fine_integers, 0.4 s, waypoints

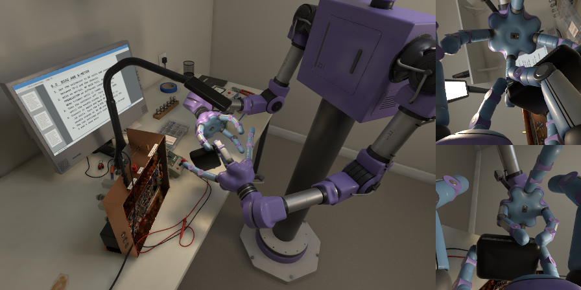R 483 -20 953, -12 98 -18, 87 19 46, 160, tips 0 -89 179, 89 0 179, 1 91 178, -91 -1 178. L 520 -5 982, 8 -98 16, -35 -18 -92, 10, tips 0 15 178, 133 0 168, 1 -15 179, -127 0 171. Camera 806 575 1526, -34 -69 -64, -92 39 7
48256,-2039,95284,-9200,-17493,-13593,16036,0,-8907,17905,8887,-17,17885,101,9089,17845,-9055,-127,17843,52031,-454,98214,4350,-18520,22167,990,0,1452,17822,13286,0,16842,56,-1498,17850,-12722,-5,17136

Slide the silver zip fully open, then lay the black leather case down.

48252,-2027,95364,-9164,-17520,-13633,14527,0,-8870,17834,8869,-17,17922,-2500,4883,17345,-5096,2723,17346,50591,-1195,94235,4368,-18525,22152,0,0,1140,17661,13607,0,16629,-97,-929,17559,-12751,-5,17098
